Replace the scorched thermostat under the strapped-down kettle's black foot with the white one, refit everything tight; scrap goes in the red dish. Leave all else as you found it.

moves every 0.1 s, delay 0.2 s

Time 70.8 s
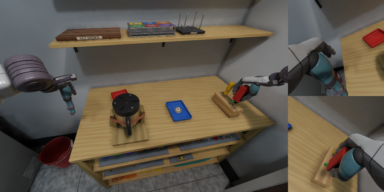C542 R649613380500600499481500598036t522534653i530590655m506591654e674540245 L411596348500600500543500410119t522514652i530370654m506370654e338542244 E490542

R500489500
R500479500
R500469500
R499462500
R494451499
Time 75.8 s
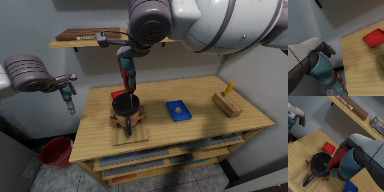C542 R486561342499600499459501591036t521534653i529590654m505591654e612516329 L411595348500600500543500410119t522514652i530370654m506370654e338542244 E490542

R500504500
R500505500
hold
R501503500
hold
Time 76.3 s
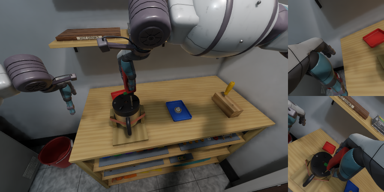C542 R485563342499600499459501591036t521534653i529590654m505591654e612518329 L411595348500600500543500410119t522514652i530370654m506370654e338542244 E490542

hold
R500503500
R500504500499500500500
hold
hold
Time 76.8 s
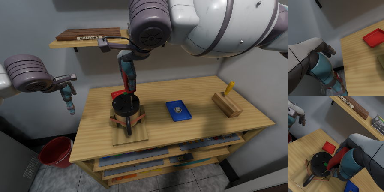C542 R486563342499600499459501591036t521534653i529590654m505591654e612518329 L411596348500600500543500410119t522514652i530370654m506370654e338542244 E490542

R500504500500500500500
Rt503536486m501486496
R500504500
hold
hold
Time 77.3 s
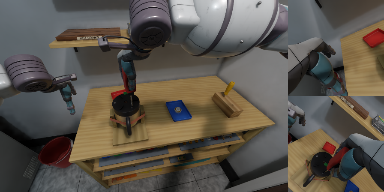C542 R486563342499600499459501591036t521534653i529590654m506591654e613518329 L411596348500600500543500410119t522514652i530370654m506370654e338542244 E490542

R500505500
hold
R500506500
hold
R500507500
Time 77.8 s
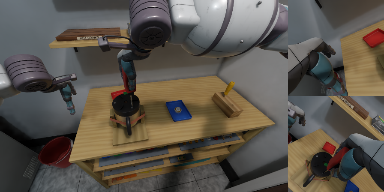C542 R486562342499600499459500591036t521534653i529590654m506591654e613518329 L411595348500600500543500410119t522514652i530370654m506370654e338542244 E490542

hold
hold
hold
R500506500
hold
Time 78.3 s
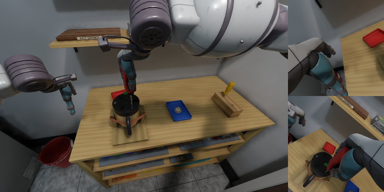C542 R485562342498600499459500591036t521534653i529590654m506591654e613518329 L411595348500600500543500410119t522514652i530370654m506370654e338542245 E490542

hold
hold
hold
R500506501
hold
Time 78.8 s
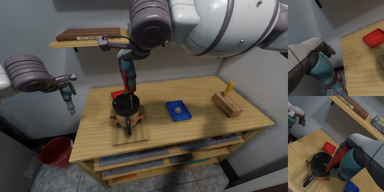C542 R485562342498600499459500591036t521534653i529590654m506591654e613518329 L411595348500600500543500410119t522514652i530370654m506370654e338542244 E490542

hold
hold
hold
hold
hold
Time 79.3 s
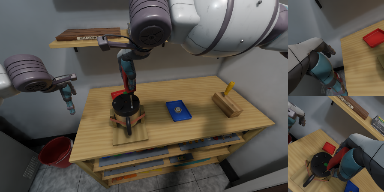C542 R485562342499600499459500591036t521534653i529590654m506591654e613518329 L411595348500600500543500410119t522514652i530370654m506370654e338542244 E490542

hold
hold
hold
hold
R501498500e499496499
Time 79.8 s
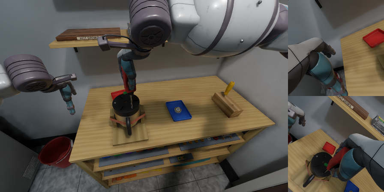C542 R485562342499600499459500591036t521534653i529590654m506591654e613518329 L411595348500600500543500410119t522514652i530370654m506370654e338542244 E490542

R500490500e500490498
R500487500
R500487500
hold
R500497500
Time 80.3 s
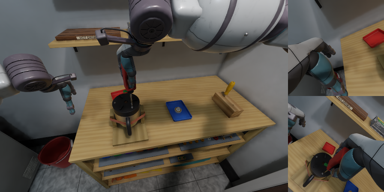C542 R486559342499600498459501591036t521534653i529590654m506591654e613515328 L411595348500600500543500410119t522514652i530370654m506370654e338542244 E490542

hold
hold
R497498513500507500500 L495488493500508500500
R494497528500516500500 L490476486500516500500
R490497543500524500500 L487470484501518500500
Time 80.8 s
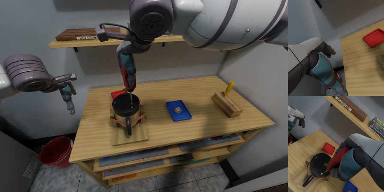C542 R486558342499600498459501591036t521534653i529590654m506591654e613515328 L411595348500600500543500410119t522514652i530370654m506370654e338542244 E490542

R487499549501527499500e464491515 L488475486500516500500
R490503544501524499500t505536486e468491512 L493486492500510500500
R494505532501517499500 L497495498500504499500
R498505517501509500500
hold
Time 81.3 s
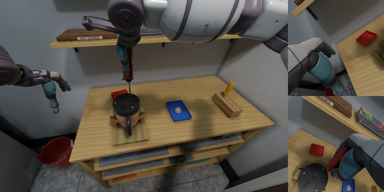C542 R481558362498600498495501600036t521534653i529590654m506591654e599512334 L406584342499600500519501402119t522514652i530370654m506370654e334539230 E490542

L501498499
hold
hold
hold
hold
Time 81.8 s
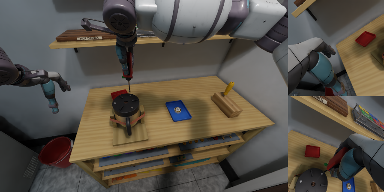C542 R480559366498600499503501600036t521534653i529590654m506590654e596513335 L406584342500600500518500402119t522514652i530370654m506370654e334539229 E490542

R500500500 L500501500
hold
hold
hold
R500501500
R501504500
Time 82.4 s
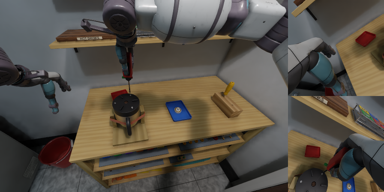C542 R480560366498600499503501600036t522534653i529590654m506590654e596513335 L406585342500600500518500402119t522514652i530370654m506370654e334539229 E490542

R501505500
R501504500
R500503499
R500503499
R500504500
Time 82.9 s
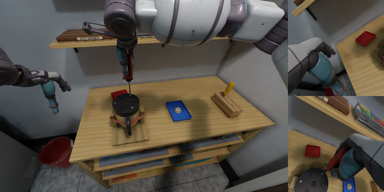C542 R480562366498600499503501600036t522534653i529590654m506590654e596514335 L406585342500600500518500402119t522514652i530370654m506370654e334539229 E490542

R500504500
R500503500
R500503500
R500503500
hold
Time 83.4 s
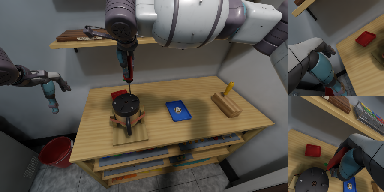C542 R480563366498600500503501600036t521534653i529590654m506590654e596515336 L406585342500600500518500402119t522514652i530370654m506370654e334539229 E490542

hold
hold
hold
hold
R500503500
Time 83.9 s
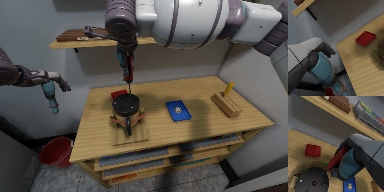C542 R480564366498600500503500600036t522534653i529590654m506590654e596515336 L406585342500600500518500402119t522514652i530370654m506370654e334539229 E490542

hold
R500504500
hold
hold
R500505500
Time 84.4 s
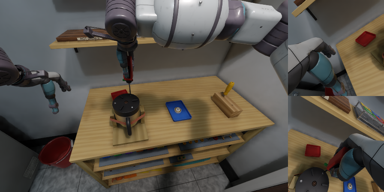C542 R480564366498600500503500600036t522534653i529590654m506590654e596515336 L406585342500600500518500402119t522514652i530370654m506370654e334539230 E490542

hold
hold
R500505500499500499500
hold
hold
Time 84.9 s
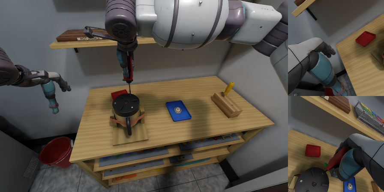C542 R480564366498600500503500600036t522534653i529590654m506590654e596515336 L406585342500600500518500402119t522514652i530370654m506370654e334539230 E490542

hold
Rt503536487
hold
hold
hold
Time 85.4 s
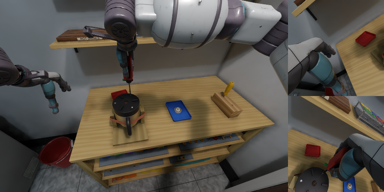C542 R480563366499600500503500600036t522534653i529590654m506590654e596515336 L406585342500600500518500402119t522514652i530370654m506370654e334539230 E490542

R500506501
hold
hold
hold
R500506500
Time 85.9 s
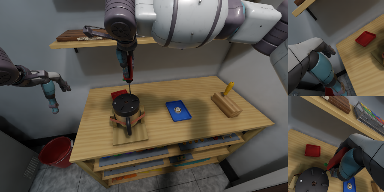C542 R480563366499600500503500600036t521534653i529590654m506590654e596515336 L406585342500600500518500402119t522514652i530370654m506370654e334539230 E490542

hold
hold
hold
R501506501
hold
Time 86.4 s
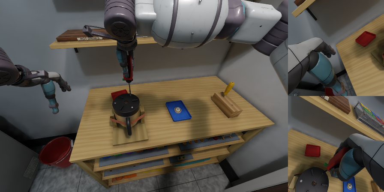C542 R480563366499600500503500600036t521534653i529590654m506590654e596515336 L406585342500600500518500402119t522514652i530370654m506370654e334539230 E490542

hold
hold
hold
R500505500
hold
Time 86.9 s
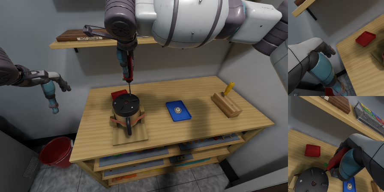C542 R480563366499600500503501600036t522534653i529590654m506590654e596515336 L406585342500600500518500402119t522514652i530370654m506370654e334539230 E490542

hold
hold
R500497501
R500489501e501491498
R500486501
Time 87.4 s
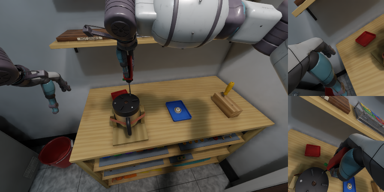C542 R480563366499600499503501600036t522534653i529590654m506590654e596515336 L406585342500600500518500402119t522514652i530370654m506370654e334539230 E490542

R500488499
hold
R500497500
hold
hold
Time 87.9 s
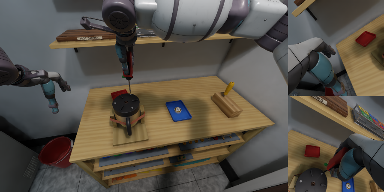C542 R481558366499600499503501600036t521534653i529589654m506590654e596512335 L406585342500600500518500402119t522514652i530370654m506370654e334539229 E490542

R489498491500506500500
R477497481500513500500e466487508 Le500499500
R463497470500519500500e446466506 Le500499501
R458498466500523500500e435447498
R464501470501520499500e442451494
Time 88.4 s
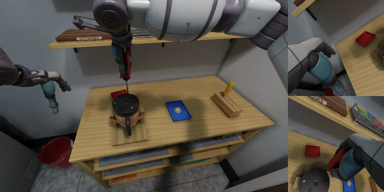C542 R476558363498600499512501599036t521534653i529589654m506590654e589510337 L406584342500600500518500402119t522514652i530370654m506370654e333539229 E490542

R476502480501514499500e457464492
R491506490500507499500e479484496
Re493494498
hold
R500500500
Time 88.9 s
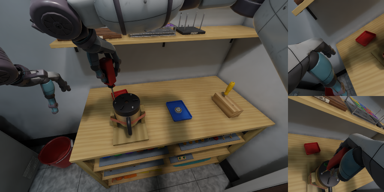C542 R462559350499600500540500592036t521534653i529589654m506590654e566490335 L407584342500600500518500402119t522514652i530370654m506370654e334538229 E490542

hold
R498501499499500501500e500496498
R499504500e501491496
R501505500e500489495
R501505500e498491496
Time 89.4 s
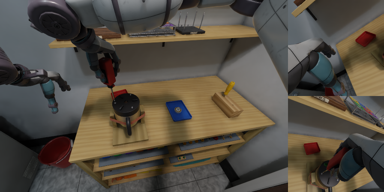C542 R462559350498600500540501592036t521534653i529589654m506590654e565490334 L406584342500600500518500402119t522514652i530370654m506370654e334538229 E490542

R500504500e498496498
R500503500e499498499
R500504500
R500503500
R500504500
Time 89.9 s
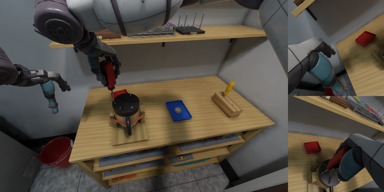C542 R462562350498600499540502592036t521534653i529589654m506590654e564487333 L406584342500600500518500402119t522514652i530370654m506370654e334538229 E490542

hold
hold
hold
R500503500
hold
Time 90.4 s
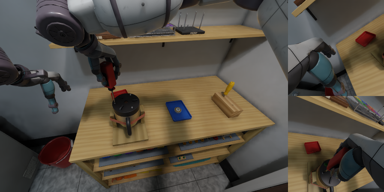C542 R462563351498600500540501592036t521534653i529589654m506590654e564487333 L406584342500600500518500402119t522514652i530370654m506370654e334538229 E490542

R500503499
hold
R500504500
hold
hold
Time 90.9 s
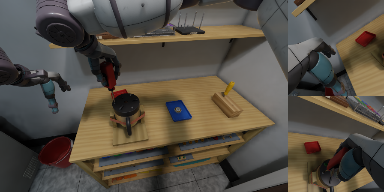C542 R462563350498600500540501592036t521534653i529589654m506590654e564487333 L406584342500600500518500402119t522514652i530370654m506370654e334538229 E490542

R500505500
hold
hold
hold
hold
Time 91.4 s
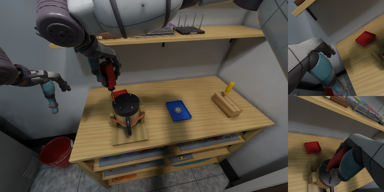C542 R462563351498600500540501592036t521534653i529589654m506590654e564487333 L406584342500600500518500402119t522514652i530370654m506370654e334538229 E490542

R500506500
hold
hold
hold
hold
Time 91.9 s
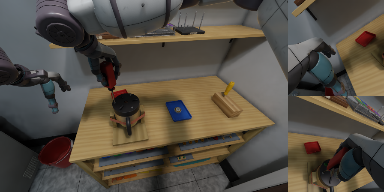C542 R462563351498600500540501592036t521534653i529589654m506590654e564487333 L406584342500600500518500402119t522514652i530370654m506370654e334538229 E490542

hold
hold
R500506501
hold
hold
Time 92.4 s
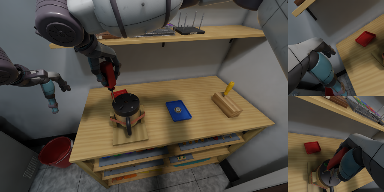C542 R462563351498600500540501592036t521534653i529589654m506590654e564487333 L406584342500600500518500402119t522514652i530370654m506370654e334538229 E490542

R500507500
hold
hold
R500507501
R500506501
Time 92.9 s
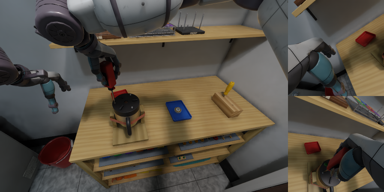C542 R462563351498600500540501592036t521534653i529589654m506590654e564487333 L406584342500600500518500402119t522514652i530370654m506370654e334538229 E490542

hold
R500506500
hold
hold
hold
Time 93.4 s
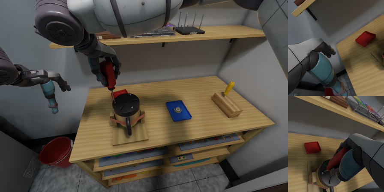C542 R462562351498600500540501592036t521534653i529589654m506590654e564487333 L406584342500600500518500402119t522514652i530370654m506370654e334538229 E490542

hold
hold
R500497500
R500490500
R500487501
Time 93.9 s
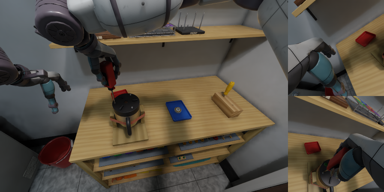C542 R462562351498600500540501592036t521534653i529589654m506590654e564487333 L406584342500600500518500402119t522514652i530370654m506370654e334538229 E490542

R500488500
hold
hold
hold
hold
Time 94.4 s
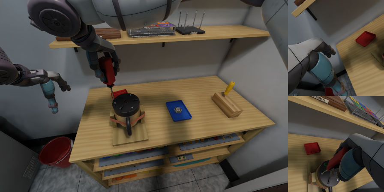C542 R462558350498600499540502592036t521534653i529589654m506590654e565485332 L406584342500600500518500402119t522514652i530370654m506370654e334538229 E490542

R512495502500499500500
R526491503500498500500e528496494
R545493506500497500500e549499491
R559498508500495500500e563505488
R567503511500494500500e572512485
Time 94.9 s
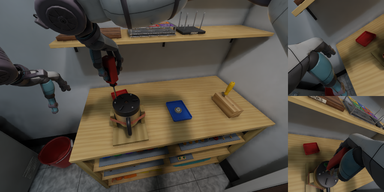C542 R467557351498600499539501592036t521534653i529589654m506590654e571485331 L406584342500600500518500402119t522514652i530370654m506370654e334538229 E490542

R567504511500494500500e574514480
R566507510499494500500e571520477
R565509509500494499500e570523473
R565510509500495499500e567524469
R565511509500495499500e565527465
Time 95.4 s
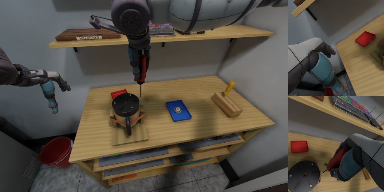C542 R499558356498600499529502596036t521534653i529589654m506590654e606491323 L406584342500600500518500402119t522514652i530370654m506370654e334538229 E490542

R565511510500495500500e562530461
R565512510500494500500e558532457
R566512510500494500500e554533453
R565513509500495500500e550535451
R565512509500495500500e544535450
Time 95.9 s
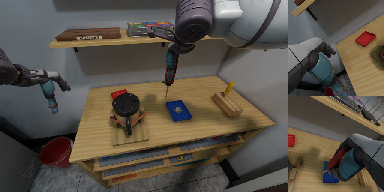C542 R532564362498600499519501598036t521534653i529589654m506590654e640506304 L406584342500600500518500402119t522514652i530370654m506370654e334538229 E490542

R565512509500494499500e539534449
R565510510501494499500e533531449
R565510509501495500500
R565508509500495500500
R566508509500494500500
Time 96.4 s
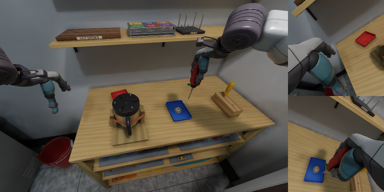C542 R566571367499600499508501600036t521534653i529589654m506590654e662523278 L406584342500600500518500402119t522514652i530370654m506370654e334538229 E490542

R566507510500494500500
R566507510501494500500
R565506510501495500500
R565506509500495499500
R566504510500494499500
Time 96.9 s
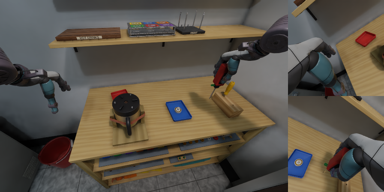C542 R601575372499600499498501600036t521534653i529589654m506590654e671537256 L406584342500600500518500402119t522514652i530370654m506370654e334538229 E490542

R566505510500494499500e503511484 Le500500499
R565504510501494500500e502509489
R562506509501495500500e501506492
R548515506500496499500e500504496
R530523504
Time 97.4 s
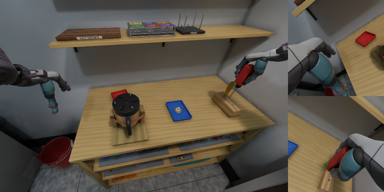C542 R635579378499600499487501599036t521534653i529589654m506590654e674543246 L406584342500600500518500402119t522514652i530370654m506370654e334538229 E490542

R513526502501499499500
R503524500
R499514499
hold
R499499500
